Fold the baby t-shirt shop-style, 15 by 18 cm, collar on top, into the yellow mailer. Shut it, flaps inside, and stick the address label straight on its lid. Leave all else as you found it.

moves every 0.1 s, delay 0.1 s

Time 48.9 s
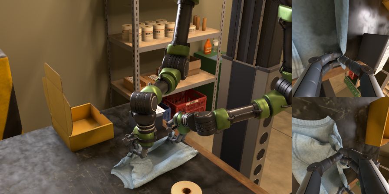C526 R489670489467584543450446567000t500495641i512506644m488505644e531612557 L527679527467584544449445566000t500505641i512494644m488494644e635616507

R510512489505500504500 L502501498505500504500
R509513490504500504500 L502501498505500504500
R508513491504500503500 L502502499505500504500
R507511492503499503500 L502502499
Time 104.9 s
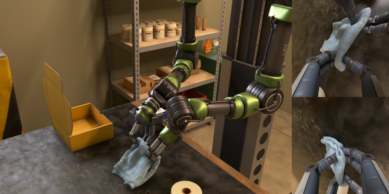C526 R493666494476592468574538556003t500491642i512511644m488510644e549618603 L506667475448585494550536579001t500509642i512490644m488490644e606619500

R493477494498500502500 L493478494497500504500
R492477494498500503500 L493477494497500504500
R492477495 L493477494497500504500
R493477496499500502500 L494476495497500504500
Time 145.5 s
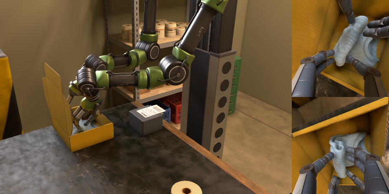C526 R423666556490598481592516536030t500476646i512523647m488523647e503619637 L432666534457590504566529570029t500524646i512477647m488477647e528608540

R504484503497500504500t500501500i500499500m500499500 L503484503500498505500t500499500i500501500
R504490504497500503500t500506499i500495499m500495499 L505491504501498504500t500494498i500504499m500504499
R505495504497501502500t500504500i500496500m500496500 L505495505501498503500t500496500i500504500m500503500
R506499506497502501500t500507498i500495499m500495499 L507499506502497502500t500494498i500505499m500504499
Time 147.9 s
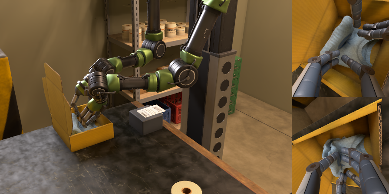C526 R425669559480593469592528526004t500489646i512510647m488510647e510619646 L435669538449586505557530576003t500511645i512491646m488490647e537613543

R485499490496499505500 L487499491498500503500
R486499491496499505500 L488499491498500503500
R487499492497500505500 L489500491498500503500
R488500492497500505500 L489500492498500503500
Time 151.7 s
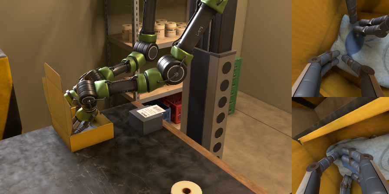C526 R411675550471591470590537525004t500489646i512510646m488510647e501618635 L424675530447585500556535576004t500512646i512490646m488490647e526607539

R518490509502500493500 L515489512504500495500
R519495509502500493500 L517495513503500495500
R521501511502500493500 L518501514503500495500
R521503511502500493500 L519503515503500496500
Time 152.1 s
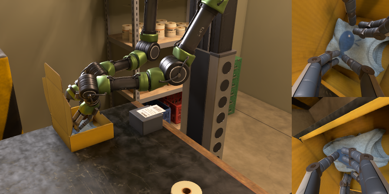C526 R416671553478594472592529525004t500489646i512510647m488510647e503619637 L429671534452588504557528577004t500512646i512490646m488490647e529609540

R519505511501500494500 L518505514502500497500
R515506509501500495500 L515506512502500498500
R509509507 L510508507
R504511505 L507512503
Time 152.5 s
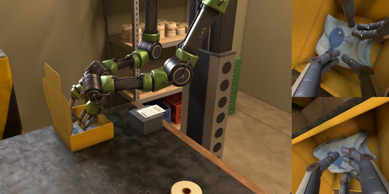C526 R423673557485595474594522526004t500489646i512510647m488510647e506619640 L435672538456590506558524578004t500512646i512490646m488490647e533611542

R501515504 L504515500
R500516503 L503516498
R500515503 L503514498
R501511502 L503511498
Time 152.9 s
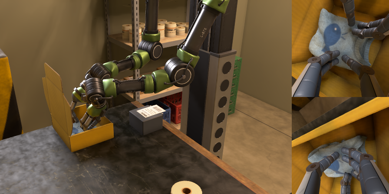C526 R423677558486596474594521526004t500489646i512510647m488510647e506619641 L436677539456590507559523578004t500512646i512490646m488490647e533611542

R501507502 L502507499
R501503501 L502503500t500499499
R501498502 L502497500
R500493503500500501500i500501501 L503491500499500501500
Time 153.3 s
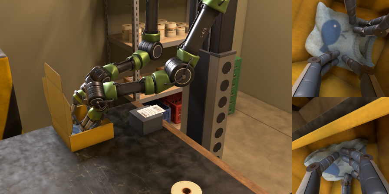C526 R423680559486596474594521526003t500489646i512509646m488510647e506619641 L437680539456590507558523578004t500511646i512490646m488490647e533611542

R501484505 L505483499499500503500
R501476507499499502500i500501501 L507476500498500504500
R502469509498499502500 L509469500498501506500
R502464511498499502500 L510465500498501507500
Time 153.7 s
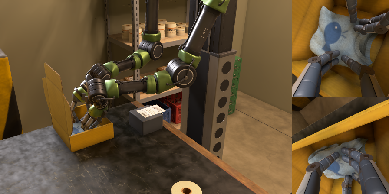C526 R423676560485595474594522526004t500489646i512510647m488510647e507619642 L438676538454589506558525578003t500511645i512490646m488490647e537612543

R502462511498500502500 L511463499498501507500
R502462511498500502500 L511462499498501507500
R502464510498500502500 L510464499498501506500
R501468509498500502500 L509468500498501506500
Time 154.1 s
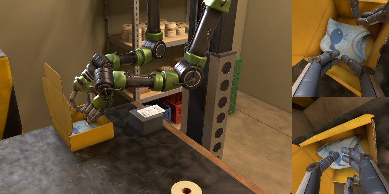C526 R424664564483594471593525526004t500489646i512510647m488510647e511619645 L441664538447585504557531576003t500511645i512490646m488490647e544615544

R501475507 L507475500
R501482505499500502500 L505483500499500503500
R501489503 L503490500499500502500
hold
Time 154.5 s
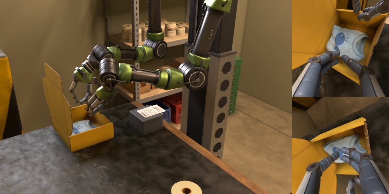C526 R424655566481593470593527525004t500489646i512510647m488510647e512618647 L443654538443582503555536575003t500511645i512490646m488490647e548616545

hold
hold
L501499500
R501495501e499495499 L501495500e499495500
R501487501e499488499 L501487500e499487500
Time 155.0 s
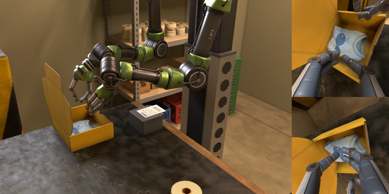C526 R424653566480593469593528525004t500489646i512510647m488510647e513618647 L443653538442581502555537575003t500511645i512490646m488490647e548616545

R501477500e499480499 L501477501e499479500
R501470500e499475499 L501470501e498475500
R501468500e499474499 L501468501e498473499
R501470501e499474499 L501470500e498473499
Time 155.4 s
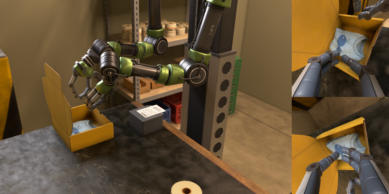C526 R424647566480593469593528525004t500489646i512510647m488510647e513613647 L443647538442581502555537575003t500511645i512490646m488490647e548611545

R501472501e499474499 L501472500e499473500
R501474500e499474499 L501473500e499473500
R501477500e500473500 L501476500e500473500
R501484500e500477500 L501483500e500477500
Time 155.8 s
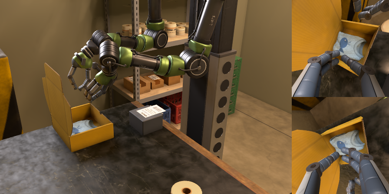C526 R424637566480593469593528525004t500489646i512510647m488510647e513604647 L443637538442581502555537575003t500511645i512490646m488490647e548602545

hold
hold
hold
hold
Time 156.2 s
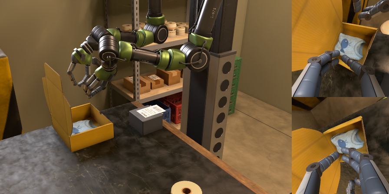C526 R424634566480593470593528525004t500489646i512510647m488510647e513598647 L443633538442581503555537575003t500511645i512490646m488490647e548596545

R499497502500500499500t500498500i500501500m500502500 L502498498500499501500t500502500i500498500m500498500
R497495503500500498500t500496500i500503500m500504500 L502496494501498502500t500504500i500496500m500496500
R492491506501501496500 L504494487502497503500
R488488508501501495500t500497500i500504500m500503500 L504492480503495504500t500504500i500495500m500496500
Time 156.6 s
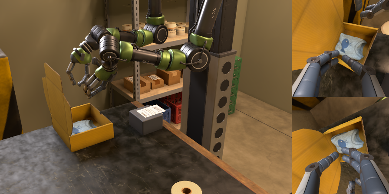C526 R423633567482594470593526525008t500486646i512512647m488512647e512598647 L443633536441581502554537576008t500513645i512488646m488488647e549596545

R483484511501501493500t500498500m500503500 L505490473504494506500i500497500
R480483513501502492500t500497500i500504500m500504500 L506488469504492507500t500504500i500496500m500496500
R476481514502502491500t500497500 L506486465505492507500
R475480514502502491500t500497500i500503500m500503500 L506485464505491508500t500504500i500496500m500496500
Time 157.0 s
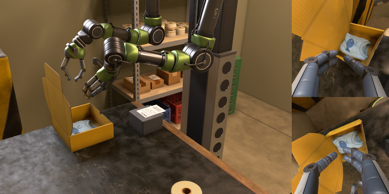C526 R417628571489595471595518524016t500483646i512516647m488516647e508599643 L445630527436577501545537581016t500517645i512484646m488484647e551597544

R473480514502502491500t500497500i500503500m500503500 L505485463505491508500
R473481513502502491500t500497500i500504500m500503500 L504486464505492508500t500504500i500496500m500496500
R473483511502502492500t500497500m500503500 L502488466504493507500
R474485509502502492500t500497500i500503500m500503500 L501489470504494506500t500503500i500496500m500497500
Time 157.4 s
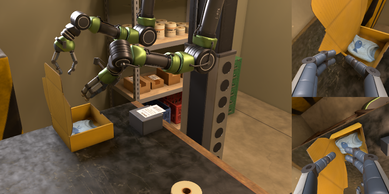C526 R408622575499596473597507522023t500479646i512520647m488519647e498598636 L446625515429571499534535587024t500521645i512480646m488480647e553597542

R476488505501502494500t500497500i500503500m500503500 L498492476503495504500
R478491501501501496500t500497500i500503500m500503500 L496493481503496503500t500503500i500497500m500497500
R480495497t500497500i500503500m500503500 L494496486502499502500
R481497494500499499500t500497500i500503500m500503500 L492498490502501500500t500503500i500497500m500497500
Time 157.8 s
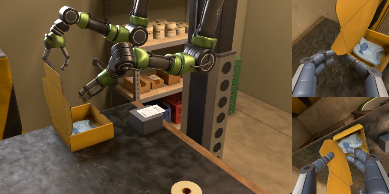C526 R400619576505597474598500520030t500476646i512523647m488523647e487596632 L445622506426567498527533590031t500524645i512476646m488477647e552596539

R481499490500498499500m500503500 L490500493502504499500
R480499488500497500500t500497500i500503500m500503500 L488500493502505499500t500503500i500497500m500497500
R480499487500496500500 L488501494503507498500
R482499488500496501500t500497500i500503500m500503500 L488501493503507498500t500503500i500497500m500497500
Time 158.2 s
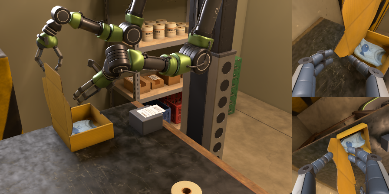C526 R393618573507597475597499523036t500473646i512526647m488526647e480594628 L441622504426568503531530590037t500528645i512473646m488474647e547595535

R486499489500497501500 L489501494503507497500
R491499491500497501500 L490502495503507497500m500498500
R497501493 L491503497503506497500
R500505495 L491505499504506497500
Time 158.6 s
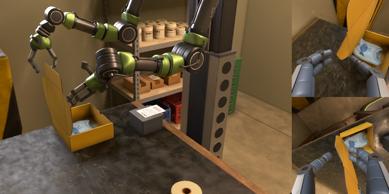C526 R388618569507597475596500527041t500470646i512528647m488529647e475591625 L437623502429570512540526588041t500530645i512471647m488471647e540592530

R502510495 L490507502504505497500
R503516496 L490510504505506497500
R503520495 L489513506505505496500
R503522496 L489514506505505496500
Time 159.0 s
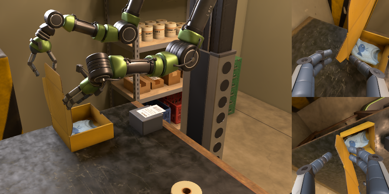C526 R388622568507597475596500527041t500470646i512529647m488529647e475591625 L433626502433571520547520586042t500530645i512471647m488471647e534588526

R503522496 L490514507504505496500
R503520497 L491512507503504497500
R503516498 L494509506503503498500
R502511498 L496507504502502499500
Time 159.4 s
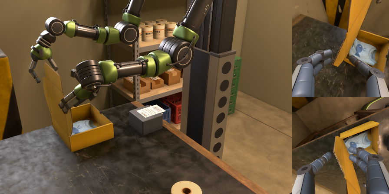C526 R389630566507597475596500527041t500470646i512529647m488529647e476592625 L430631505437573527552513584042t500530645i512471647m488471647e528584523

R502506499 L499503503
hold
hold
hold
